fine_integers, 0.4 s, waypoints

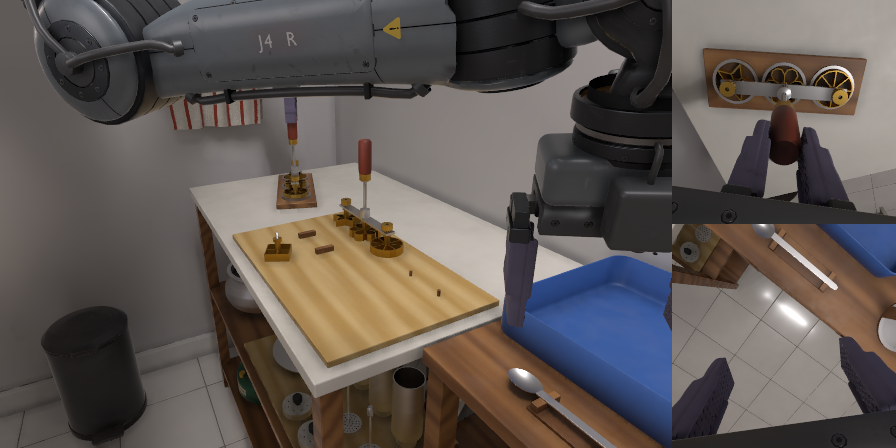R 529 -377 237, 9 13 -99, 96 -28 5, 94. L 231 625 220, -1 0 -100, -4 -100 0, 27. Base. Camera 347 -641 417, 0 92 -38, 100 -1 -3
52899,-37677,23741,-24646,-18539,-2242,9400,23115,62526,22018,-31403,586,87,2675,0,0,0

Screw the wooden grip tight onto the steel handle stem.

52937,-37729,23747,-24649,-18545,-2248,9400,23060,62440,21711,-28519,13138,27,49,-2,-2,0
